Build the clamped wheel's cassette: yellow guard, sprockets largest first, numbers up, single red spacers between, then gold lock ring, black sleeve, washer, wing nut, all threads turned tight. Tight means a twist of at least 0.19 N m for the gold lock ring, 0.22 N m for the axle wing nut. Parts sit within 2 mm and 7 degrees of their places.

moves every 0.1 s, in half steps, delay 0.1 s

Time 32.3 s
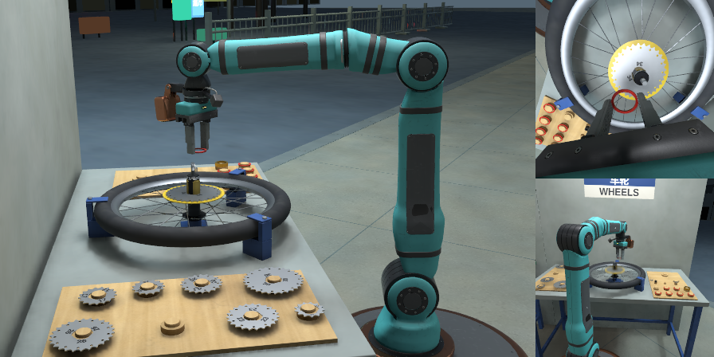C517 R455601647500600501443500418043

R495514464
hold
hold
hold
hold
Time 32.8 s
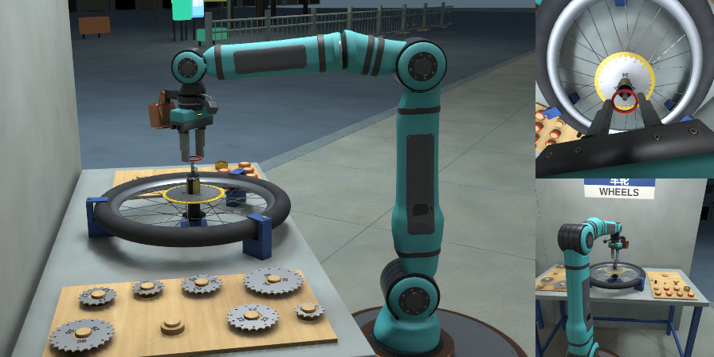C517 R453604638500600500443500418043

R500510500
R500522500
R500542500
R500554500
R502556499
R502550499
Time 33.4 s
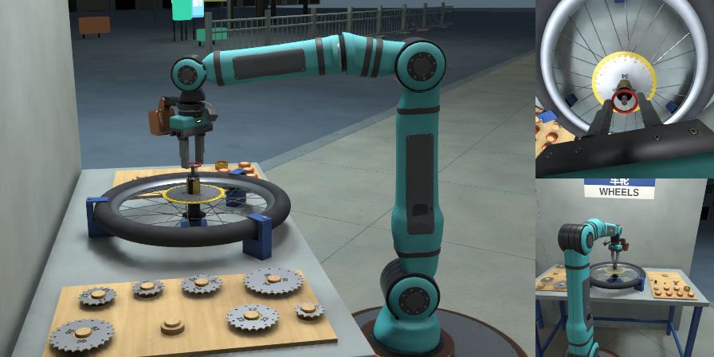C517 R453609638500600500443500418043

R504546499
R502544499
R502546499
R502546499
R502538499
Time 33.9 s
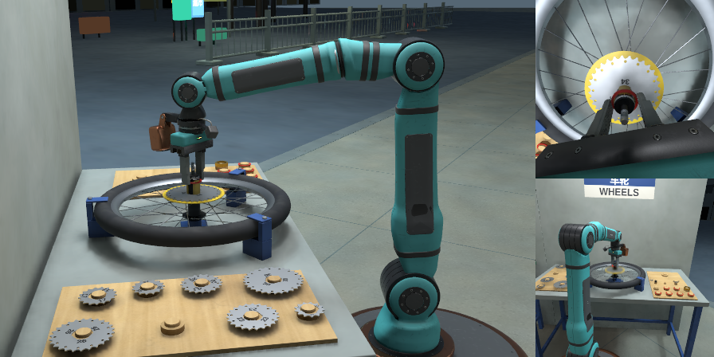C517 R453620638500600500443500418043

R502530499
R502516499
hold
hold
hold
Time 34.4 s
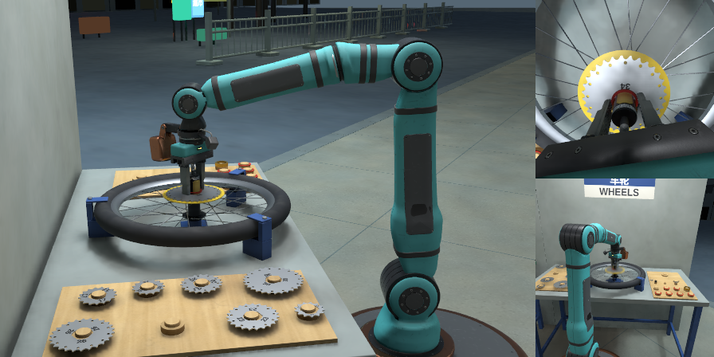C517 R453626638500600500443500418043

hold
R502498499500500500513
hold
hold
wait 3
R504476499
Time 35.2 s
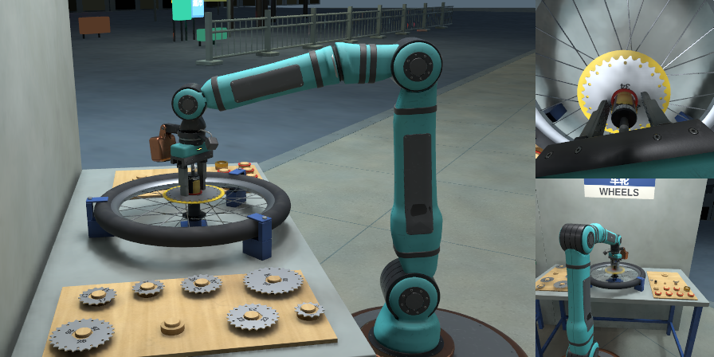C517 R453626638500600500443500418056

R506454494502498499500
R515418482505492496500
R529398465511484494500
R547398445518474490500
R564416424525464487500
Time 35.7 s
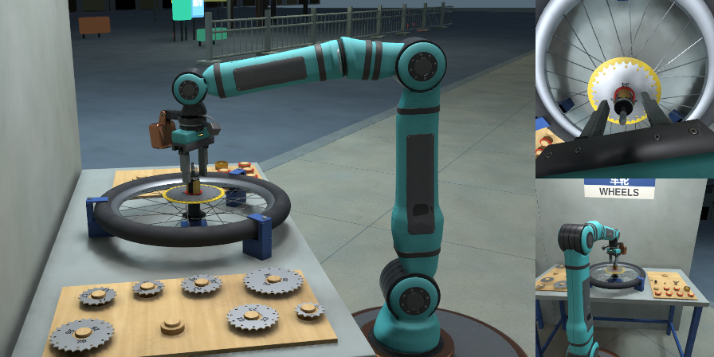C517 R455614635502600503447504415056

R576448406533454485500
R587474392537448486540
R590494384542444486540
R592504382542442488540
R590510384544442492529
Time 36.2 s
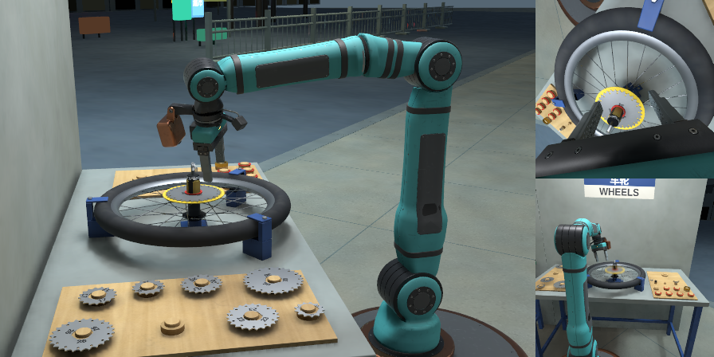C517 R470606616505596528478529407092

R587512385543444496500
R583516387542444499500
R580518385541446503500
R578522386540446506500
R578524384539446510500
